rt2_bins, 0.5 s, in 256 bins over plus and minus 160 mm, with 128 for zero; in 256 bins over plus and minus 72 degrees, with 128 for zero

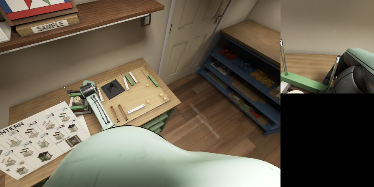R 686 204 83, 13 40 -91, 97 -25 2, 4, tips 21 39 148, 22 71 150, 8 54 76, -14 51 67. Base. Camera 97 -23 806, 52 -18 -83, -33 -95 0

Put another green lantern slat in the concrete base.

0 128 128 128 128 128 128 239 125 113 132 126 143 133 128 128 128 128 128 128 128 128 128
